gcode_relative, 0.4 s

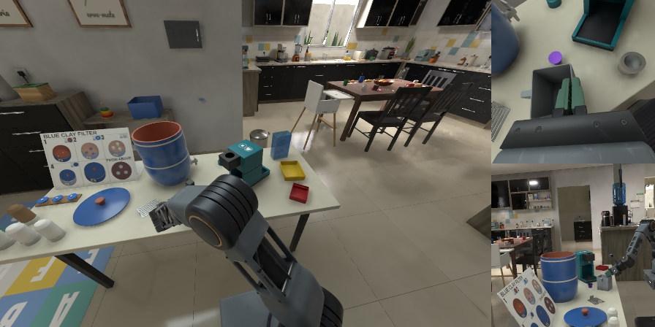R 516 261 101, 72 -39 -57, -48 -88 -1, 2. Base. Camera 24 148 666, 77 -17 -62, -22 -98 0

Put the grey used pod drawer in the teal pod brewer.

G91 G1 X4.5 Y-1.1 Z27.5 A0.9 B1.3 C3.8 S0.0
